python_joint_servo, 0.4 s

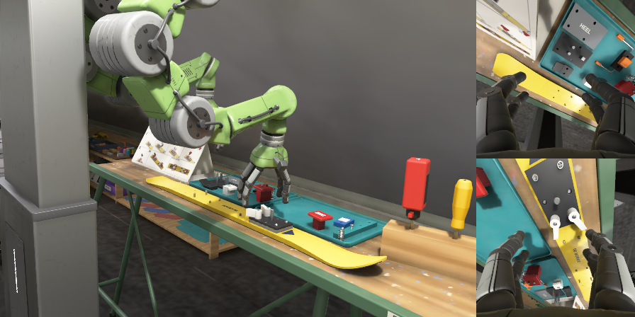R joints -8 -42 70 72 151 117 -10, 401 -107 931, 6 19 -98, -94 35 1, 99, tips 19 -58 151, 18 57 151, -18 57 151, -18 -57 151. L joints 8 -24 81 53 125 141 -123, 469 251 1010, 0 0 -100, 49 -87 0, 94, tips 18 55 147, 18 -55 147, -18 -55 147, -18 55 147. Torso joints 826. Base. Camera -359 -856 1249, 65 73 -20, 75 -66 4
right.servo_j([-0.141, -0.730, 1.226, 1.265, 2.632, 2.050, -0.167])
right.gripper.move(0.099)
right.move_thumb(0.019, -0.058, 0.151)
right.move_index(0.018, 0.057, 0.151)
right.move_middle(-0.018, 0.057, 0.151)
right.move_ring(-0.018, -0.057, 0.151)
left.servo_j([0.137, -0.423, 1.406, 0.925, 2.190, 2.455, -2.142])
left.gripper.move(0.094)
left.move_thumb(0.018, 0.055, 0.147)
left.move_index(0.018, -0.055, 0.147)
left.move_middle(-0.018, -0.055, 0.147)
left.move_ring(-0.018, 0.055, 0.147)
torso.move(0.826)
base.move(0.000, 0.000, 0.000)

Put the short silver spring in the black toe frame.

right.gripper.move(0.126)
right.move_thumb(0.019, -0.075, 0.146)
right.move_index(0.018, 0.074, 0.146)
right.move_middle(-0.018, 0.074, 0.146)
right.move_ring(-0.018, -0.074, 0.146)
left.move_thumb(0.018, 0.055, 0.146)
